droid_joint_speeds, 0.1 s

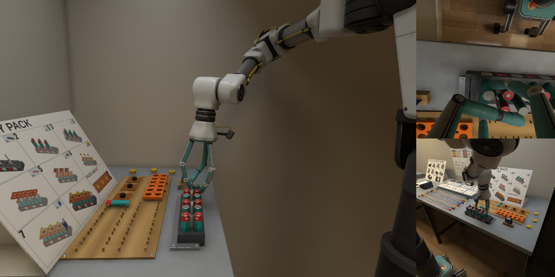R joints 85 79 -124 131 61 -57 -6, 378 -339 62, 6 9 -99, 41 91 10, 42, tips 0 53 154, 10 8 201, -16 4 202. Torso joints 518. Base. Camera 405 304 351, -8 -98 -21, -100 7 5

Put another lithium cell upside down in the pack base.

[0.00, 0.00, 0.00, 0.00, 0.00, 0.00, 0.00, 0.84, 0.000, 0.000, 0.000, 0.000, 0.000, 0.000, 0.000, 0.000, 0.000, 0.000, 0.000, 0.000, 0.00]
